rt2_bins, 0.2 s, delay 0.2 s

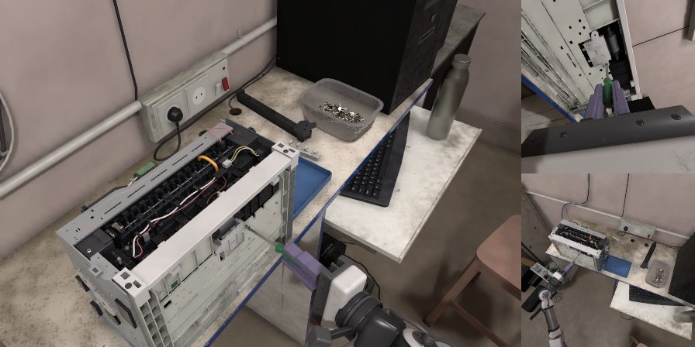R 749 148 946, 98 -21 -3, 0 -11 99, 15. Camera 543 493 1521, 44 -57 -70, -80 -60 -1

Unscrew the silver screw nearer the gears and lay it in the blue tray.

0 128 128 128 131 129 128 255
